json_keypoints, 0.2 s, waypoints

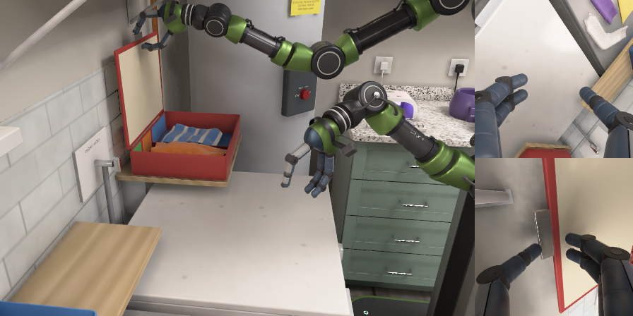R 948 -100 428, 86 1 -52, -52 -2 -86, 31, tips 0 -25 146, 12 23 147, -12 23 147. L 462 324 194, 36 30 -88, 68 56 47, 69, tips 0 43 145, 12 -42 147, -12 -43 147. Base. Camera 495 1132 628, 12 -90 -42, -99 -14 1
{"right": {"points": [845.5, -101.4, 489.7, 961.4, -99.3, 449.6, 934.9, -100.1, 405.7], "thumb": [0.0, -25.0, 145.6], "index": [11.5, 23.4, 146.7], "middle": [-11.5, 23.3, 146.7]}, "left": {"points": [419.1, 287.6, 300.2, 492.5, 349.3, 215.4, 432.4, 299.2, 173.4], "thumb": [0.0, 43.4, 145.5], "index": [11.5, -42.4, 146.8], "middle": [-11.5, -42.8, 147.0]}, "base": [0.0, 0.0, 0.000]}

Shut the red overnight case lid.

{"right": {"points": [831.8, -101.4, 487.4, 942.7, -99.1, 438.4, 923.9, -99.5, 408.4], "thumb": [0.0, -19.1, 144.2], "index": [11.5, 19.8, 145.7], "middle": [-11.5, 19.3, 145.7]}, "left": {"points": [419.6, 287.6, 300.0, 493.2, 349.4, 215.3, 432.6, 298.9, 173.1], "thumb": [0.0, 43.3, 145.5], "index": [11.5, -42.7, 146.8], "middle": [-11.5, -43.1, 147.0]}, "base": [0.0, -0.1, 0.000]}
